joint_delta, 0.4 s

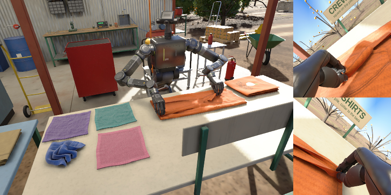R joints 40 52 -48 106 10 -51 59, 586 -270 834, 42 0 -91, 91 0 42, 0, tips 15 39 124, 22 51 126, 5 49 126, -13 47 122, -27 49 109. L joints 36 56 -55 126 0 -64 71, 493 220 836, 42 0 -91, -91 0 -42, 0, tips 15 -40 125, 22 -53 126, 4 -48 126, -13 -47 122, -28 -50 109. Torso joints 250. Base. Camera 1537 -615 1516, -85 21 -48, 28 96 -6

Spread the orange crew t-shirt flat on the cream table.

R509504496503528486488544t500477500i498526499m499527499r500525500l499526501 L509502501503530490489543t500524499i500477499m500474499r500475500l499475501 B500500500
